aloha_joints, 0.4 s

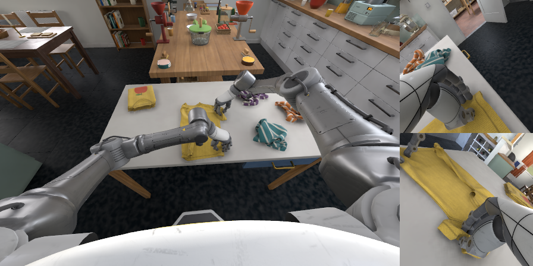R joints 77 36 -123 39 -5 64 64, 724 -197 816, 1 0 -100, -16 99 0, 1, tips 18 45 133, 25 61 134, 7 63 134, -12 59 131. L joints 49 19 -66 108 58 -65 -9, 464 -139 818, 0 -1 -100, 10 100 -1, 17, tips 16 -37 132, 25 -69 135, 6 -71 135, -11 -68 132. Torso joints 723. Base. Camera 130 -7 1413, 60 -5 -80, -9 -100 0
[0.851, 0.333, -1.146, 1.893, 1.019, -1.129, -0.149, 0.16, 0.016, -0.037, 0.132, 0.025, -0.069, 0.135, 0.006, -0.071, 0.135, -0.011, -0.068, 0.132, 1.351, 0.630, -2.141, 0.685, -0.094, 1.110, 1.118, 0.01, 0.018, 0.045, 0.133, 0.025, 0.061, 0.134, 0.007, 0.063, 0.134, -0.012, 0.059, 0.131, 0.723, 0.000, 0.000, 0.000]

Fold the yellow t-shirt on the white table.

[0.846, 0.336, -1.148, 1.892, 1.018, -1.126, -0.154, 0.21, 0.015, -0.032, 0.134, 0.025, -0.069, 0.135, 0.006, -0.070, 0.136, -0.011, -0.070, 0.132, 1.345, 0.623, -2.144, 0.675, -0.094, 1.112, 1.117, 0.00, 0.019, 0.058, 0.128, 0.024, 0.055, 0.132, 0.006, 0.060, 0.133, -0.012, 0.059, 0.131, 0.722, 0.000, 0.000, 0.000]
